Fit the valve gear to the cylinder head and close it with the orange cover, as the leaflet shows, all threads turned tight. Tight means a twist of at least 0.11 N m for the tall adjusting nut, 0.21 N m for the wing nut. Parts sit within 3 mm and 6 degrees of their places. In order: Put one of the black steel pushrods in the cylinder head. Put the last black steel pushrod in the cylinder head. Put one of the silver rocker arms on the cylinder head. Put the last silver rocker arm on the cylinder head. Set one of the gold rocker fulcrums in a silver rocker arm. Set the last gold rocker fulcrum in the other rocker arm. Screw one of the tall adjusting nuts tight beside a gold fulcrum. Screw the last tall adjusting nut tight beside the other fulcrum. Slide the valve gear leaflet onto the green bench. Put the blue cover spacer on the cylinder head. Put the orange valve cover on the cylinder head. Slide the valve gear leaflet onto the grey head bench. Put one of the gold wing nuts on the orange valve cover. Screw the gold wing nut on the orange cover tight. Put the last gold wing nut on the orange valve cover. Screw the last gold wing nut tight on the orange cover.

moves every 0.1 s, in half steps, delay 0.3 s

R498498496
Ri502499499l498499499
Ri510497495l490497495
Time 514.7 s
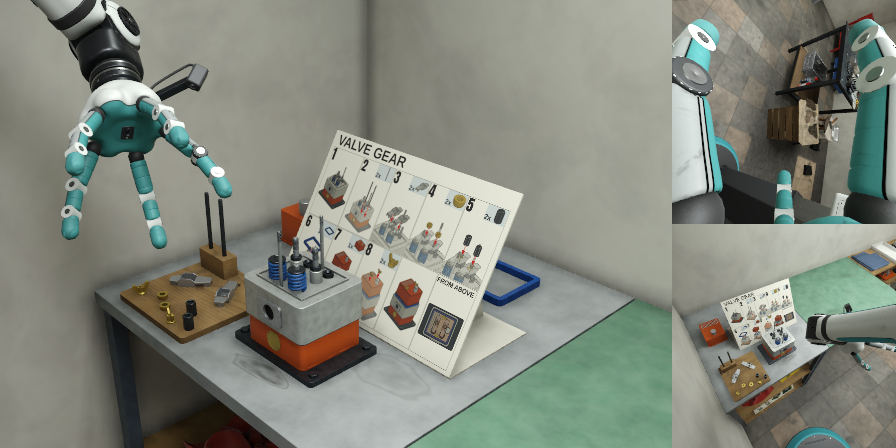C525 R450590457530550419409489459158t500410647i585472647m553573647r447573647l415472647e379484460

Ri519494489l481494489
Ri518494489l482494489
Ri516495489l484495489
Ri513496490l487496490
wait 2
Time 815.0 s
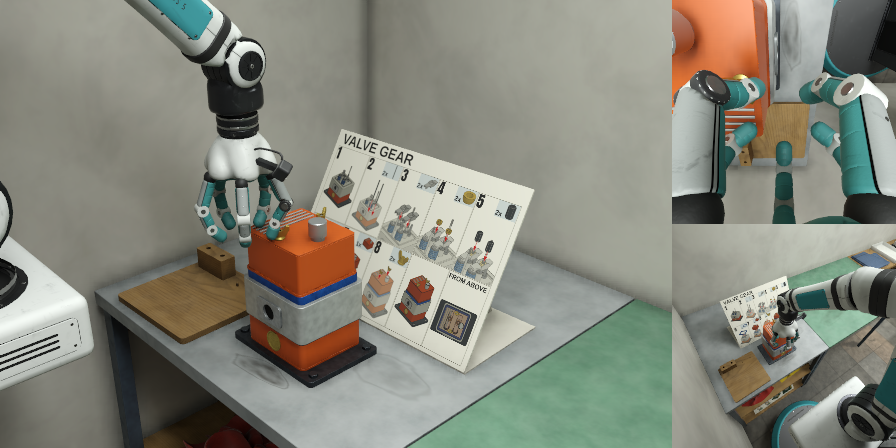C525 R467635531500600500403500524059t500460648i534489646m521529646r479530646l466489646e411508475

R527498537502586499500
R537496538502596499500
R546496533502596499500t500505499
R551496523503590498500
R555496514502584496500t500506499
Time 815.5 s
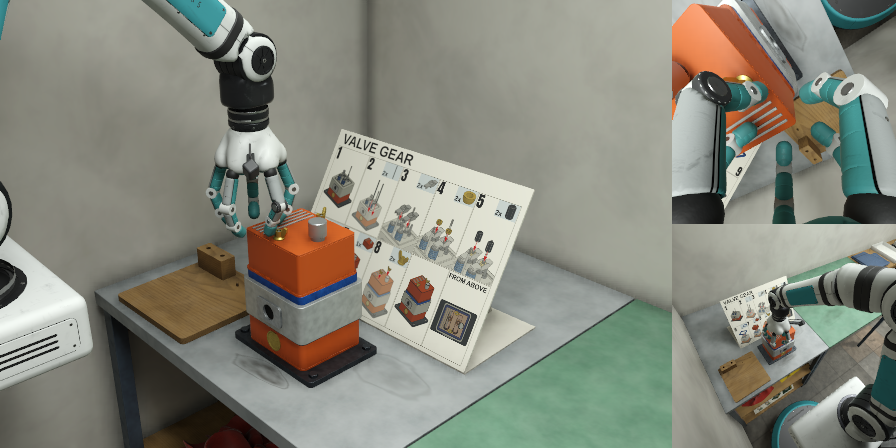C525 R471635539500600499441501580057t500463646i534489646m521529646r479530646l466489646e415511480

R551496507502568496500
R540496504502534496500
hold
hold
R508496505t500508497
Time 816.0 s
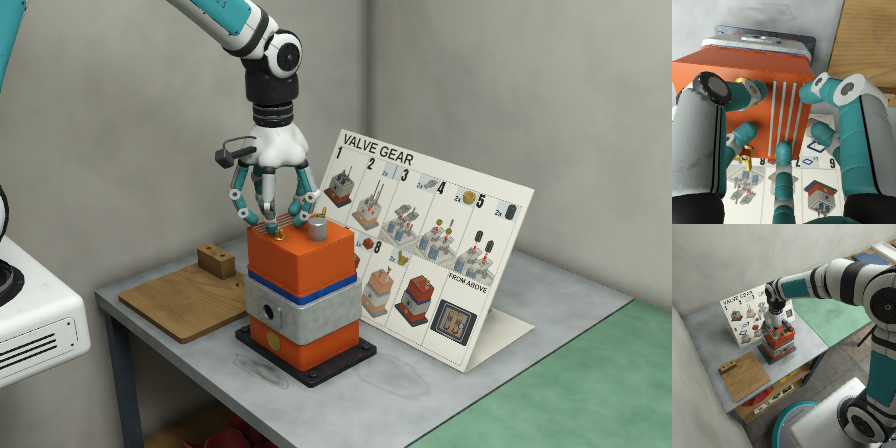C525 R479635543499600499514501599058t500462647i534489646m521529646r479530646l466489646e421514485

R494494506t500509497
R493476504
R498454504
R501434502
R498428497t500497500
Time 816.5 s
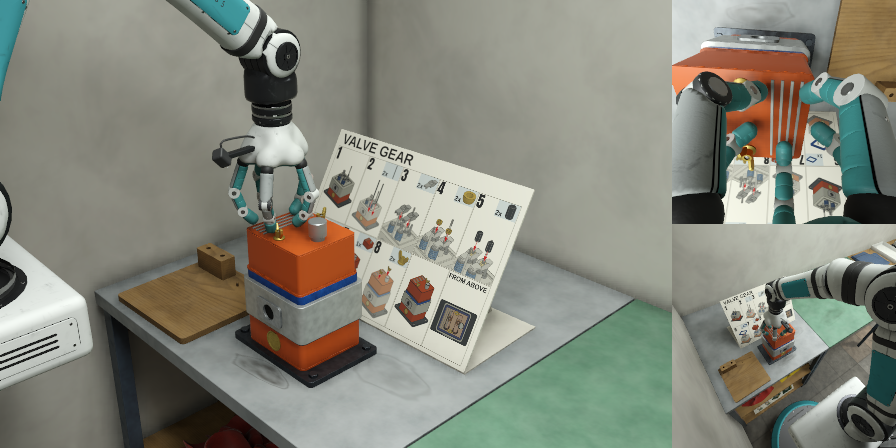C525 R478635543500600500516500599057t500463647i534489646m521529646r479530646l466489646e420513484

R500426496t500494501
R501434497t500494502
R501460497
hold
hold
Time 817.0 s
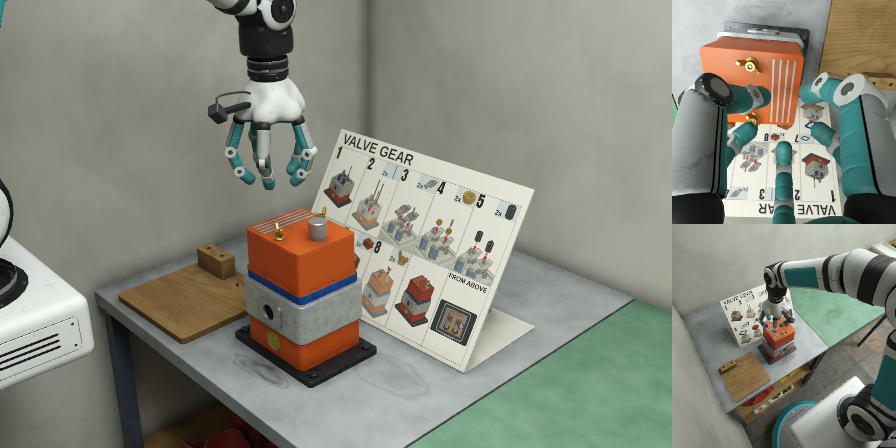C525 R478617544501600500514500599055t500466645i534489646m521529646r479530646l466489646e414510478

hold
hold
hold
hold
hold
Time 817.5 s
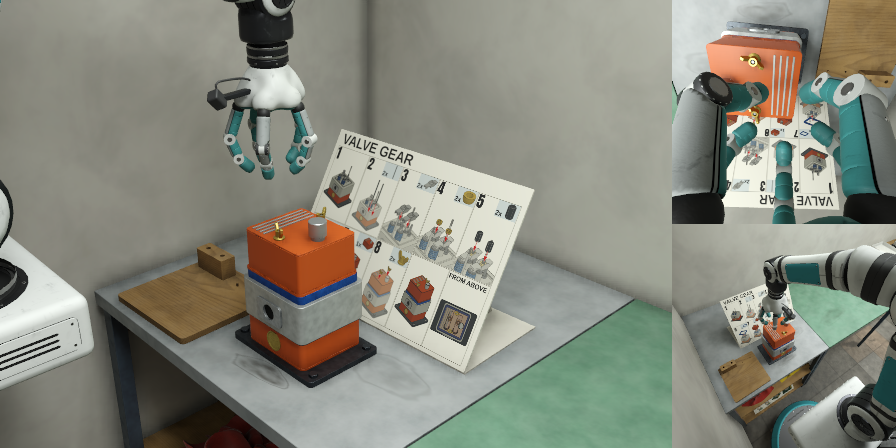C525 R478614544500600500513500599057t500464647i534489646m521529646r479530646l466489646e413509477

hold
hold
hold
hold
hold
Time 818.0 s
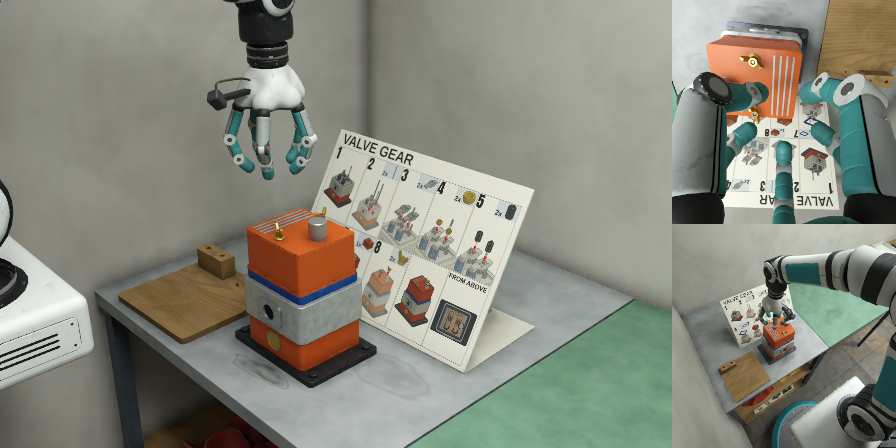C525 R478614544500600500513500599057t500464647i534489646m521529646r479530646l466489646e413509477

done
